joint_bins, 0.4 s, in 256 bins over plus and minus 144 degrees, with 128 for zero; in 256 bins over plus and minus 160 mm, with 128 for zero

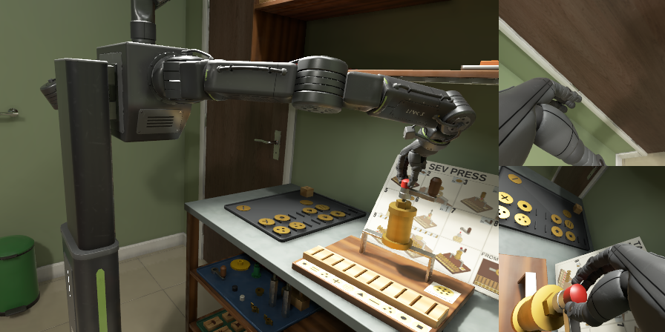R joints 95 70 -107 50 136 -75 -84, 507 -536 1093, 0 0 -100, 57 82 0, 20, tips 13 22 104, 20 54 105, 6 55 105, -8 34 54, -18 33 49. L joints 116 130 -85 117 76 -64 10, 294 608 1241, 31 14 -94, -85 -40 -34, 81, tips 13 10 103, 18 -89 104, 3 -90 105, -11 -90 102, -24 -88 86. Torso joints 846. Base. Camera -287 -917 1304, 60 76 -24, 79 -60 6

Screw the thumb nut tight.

131 135 127 142 119 142 151 13 128 129 127 128 127 128 128 127 128 128 128 126 128 128 127 128 128 128 128 128 128 128 255 128 128 128 128 128 128 128 128 128 128 128 128 128 128 128 128 128 128 128
